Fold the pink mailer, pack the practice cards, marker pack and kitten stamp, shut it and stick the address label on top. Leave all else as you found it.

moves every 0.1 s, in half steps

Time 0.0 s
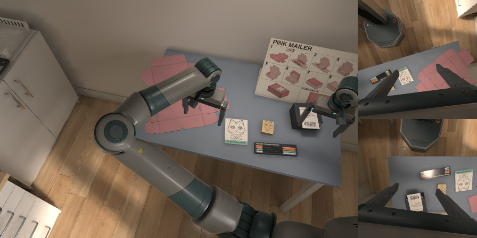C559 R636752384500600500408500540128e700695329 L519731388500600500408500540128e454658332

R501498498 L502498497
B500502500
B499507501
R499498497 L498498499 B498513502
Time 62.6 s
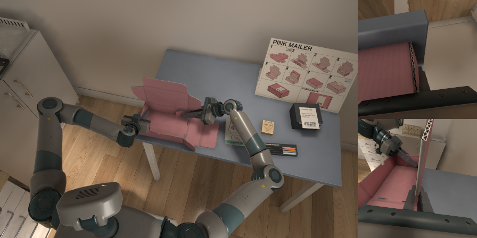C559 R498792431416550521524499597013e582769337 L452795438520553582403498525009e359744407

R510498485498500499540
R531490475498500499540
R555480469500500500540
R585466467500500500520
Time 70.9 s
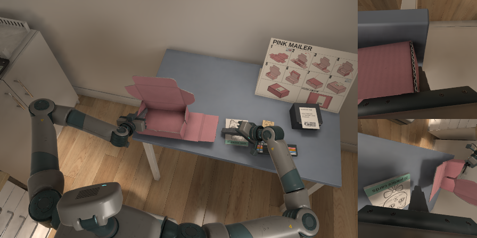C559 R547794406437565542435426516000e603764295 L451794439528549582404515524009e351744404

hold
hold
R483510508
R466520519
R452530526
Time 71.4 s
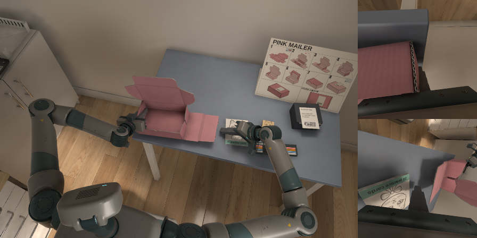C559 R544796408437565542435426516000e602766296 L450794439528549582404515524009e351744404

R450524530 L498498499500500500500
R454482530 L501500498503500507500
R460432529500500500520e491482551 L502502497503500514500
R457396534e491468563 L504506498504500519500
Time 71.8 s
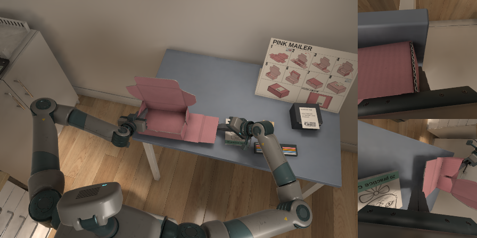C559 R537792413437565542435426516015e600767303 L451794439526550583403511524009e352743405

R445388541500500500540e485464576 L504508498505500522500
R419406545500500500535 L505510496507502523500
R393430548502502501540 L505510496509502523500
R376472544511510505527 L503508495508502517500
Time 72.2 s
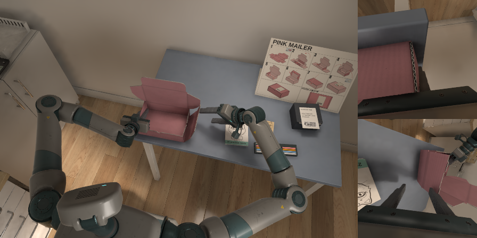C559 R525778420437565543435426516080e597762315 L451795439520552583403500524009e359741407

R370502540521520509495
R366522531522518510500
R386526526517516504497
R426526519510512495500
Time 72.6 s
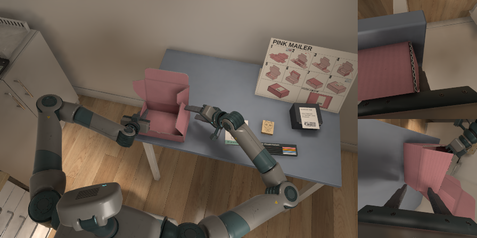C559 R507780425440557556440422515071e593768320 L451795439519553583403498524009e360740407

R454532513505510484495
R474534507505508474500
R491534506504510467490 L503504499
R498530503506514461500
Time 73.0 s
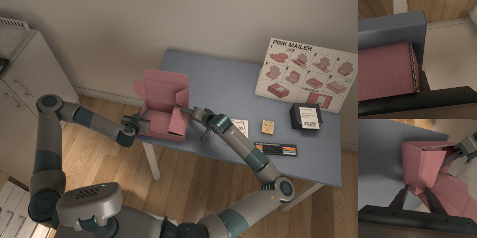C559 R503784427451562561431430516056e590769325 L451796439518554582403498523009e360740407

R501528503508516455489
R501524503508516455500
R499518502510512459497
R502514501508510462500
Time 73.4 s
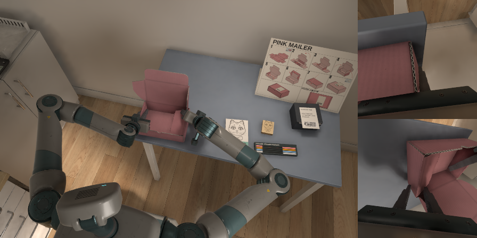C559 R503787427473568568417447519044e586767332 L451796439518554582403498523009e360740407

R502516501508510465490
R506520502511512457492
R505522503514512449490
R508530505517510444500
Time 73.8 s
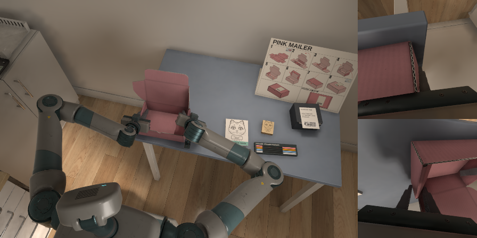C559 R504790428494567574408468522026e581766339 L451796439518554582403498523009e360740407

R511530502517508444492
R504528500514506449500
R503524495509504456500
R500518493507502467500
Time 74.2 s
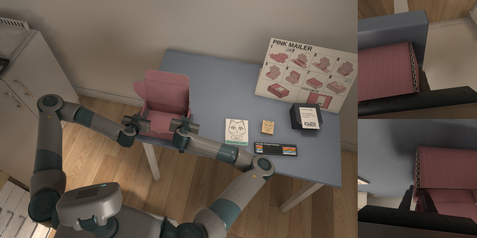C559 R505793428513560579403491523027e575767346 L452795439519553583403498524009e360740407

hold
hold
R502504497498500496500
R502504497
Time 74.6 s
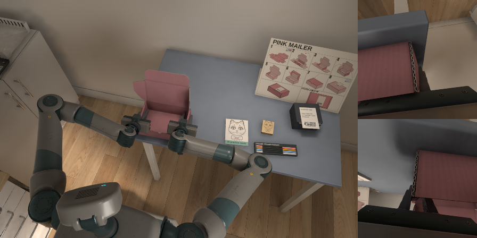C559 R505794428517557580403497523027e572768348 L452795439519553583403498524009e360740407

hold
R500498500500500500500 L500498500500500500500
hold
hold
L499498497
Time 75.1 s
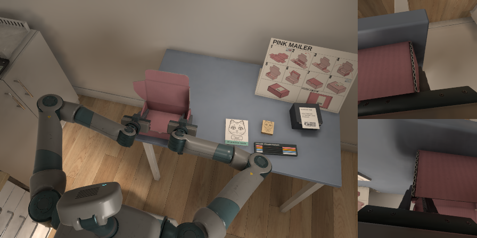C559 R505794428517557580403497523027e572767348 L452795439519553582403498524009e360740407

R499498497
hold
R500502496500500496500 L501500498503502502500
R501506491501502487500e491488513 L502504497509502504500
R501508491500502486500e490486515 L502504497511502505500
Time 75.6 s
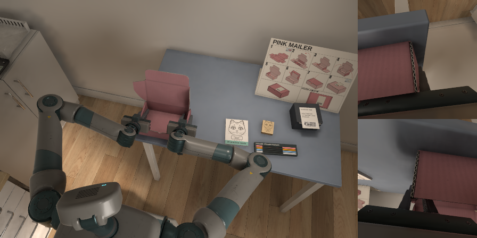C559 R505794427520556580403500524028e572767348 L452795439520553582403498524009e360740407

R500508493499502490490
R506510494499502494490
R512508493499502497490
R513508494499502494490
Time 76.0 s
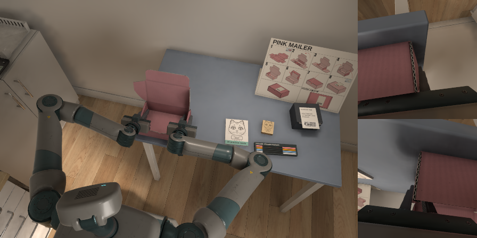C559 R505794427520556581403501523023e572765349 L452796438520554582403498525009e360740407

R513508494499502494490
R510504495497502493490
R507498497497502493491
R504496498496502495492
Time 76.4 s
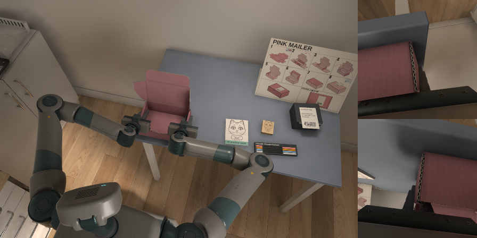C559 R506794426520555581403501523013e573765348 L452796438520554582403498525009e360740407

R503496499496502495493
R500498500498502496494
R498498499498502496495
hold
hold
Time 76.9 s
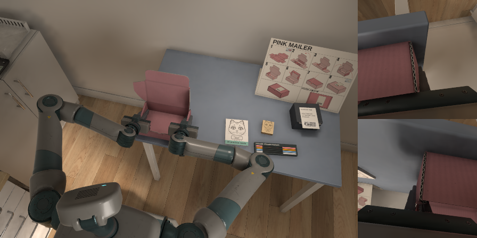C559 R507793426520555581403502523009e574765348 L452795438520553582403498525009e360740407

R500508500499502494507
R499514502502502494500
R498522503504502493500e494482513
R497530505508502495500e497454519
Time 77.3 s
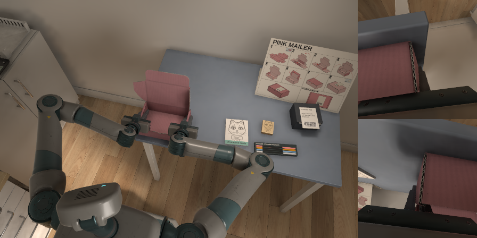C559 R507794427521553582403502523010e574764348 L452796438519554582403498524009e360740407

R497536505509502494507e494418532
R500536504e487400539
R502534504504502493500e485426531
Re483464522
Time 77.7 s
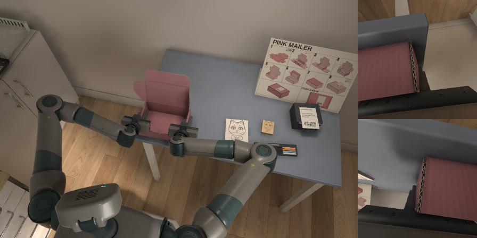C559 R507796427520553582403502523010e574748351 L452796438519555582403498524009e360740407

hold
hold
hold
hold
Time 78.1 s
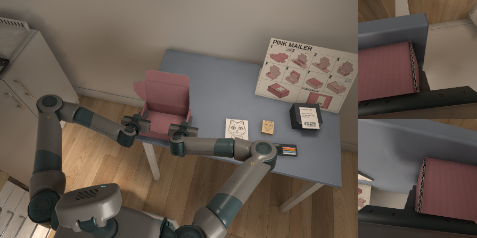C559 R507796427520555581403502522010e574745352 L452796438519555581403498524009e360740407

R502512501505502496520 L502498501508502503521
R500496496501500498500 L499494494502500501500
R496472483503500499500 L495476482
R495442471506502499500 L491448470
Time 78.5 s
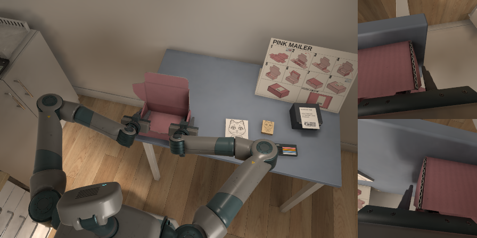C559 R506795426519557580402502522030e575744352 L451795437518556581403497524030e360740407

R490412456497502501500 L485410460
R490394449482502505500 L479386458503500499500
R499394447461502508500e513412487 L473388464497496498500
R507402445444500514500e517408478 L469402471490492494500
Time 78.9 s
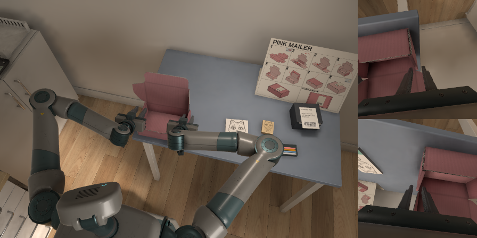C559 R505782419519563575403502523030e575733351 L449780431519555581403498524030e359730407

R532420447427498517500e529418462 L467428477480482487500
R563440450417498523540 L468452479465470477520
R593464455410496525540 L469472482453460473500
R612484463407496526540 L468482484445454467500
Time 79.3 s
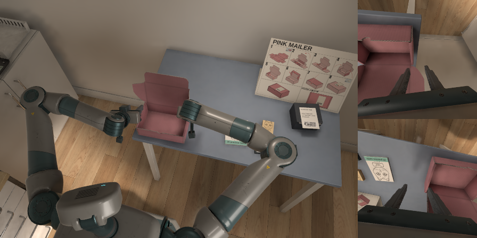C559 R517772411510593536402502521084e581722344 L443771428513568572401513506050e354724405

R621496471418494524540 L466490483443454466500
R626502478436494518540 L464492482443452463500
R628504485457494511500 L464496482444452464500
R632508490478494505500 L466496483444452464500
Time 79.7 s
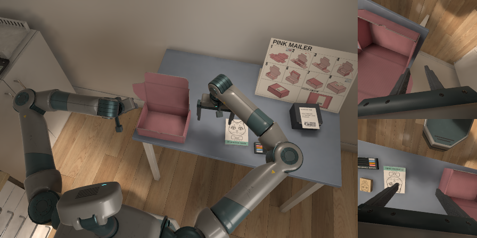C559 R537772408500600502402500517127e585722340 L437770425512585550408529473050e347724403

R630520493490494501500 L465498485444454464500
R627538494498494499500 L465498485443454463500e438524474
R616560494501494498500 L466500486443454463500e439524473
R602582492501494498500 L468498487444452464500
